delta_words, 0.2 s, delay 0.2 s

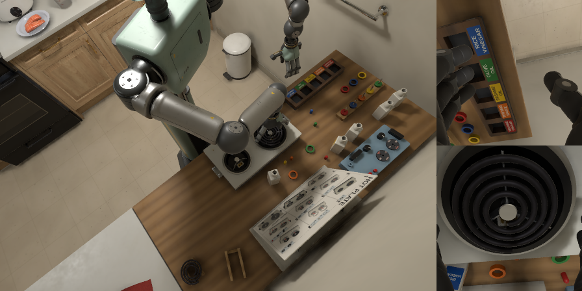R 104 1095 543, 2 100 1, 79 -2 61, 126, tips 0 -84 140, 23 81 142, 0 81 142, -23 81 143. L 201 1020 842, 0 100 0, -34 0 94, 73, tips 0 46 145, 23 -45 147, 0 -45 147, -23 -45 147. Base. Camera 1204, -12 91 40, 99 13 0

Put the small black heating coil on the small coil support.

R left 16 up 13 near 24 tipaway 0t500507504i500494503m500495503r500494503 L right 0 tipaway 0 open 1t500500499i500500500m500500500r500500500 B500500500
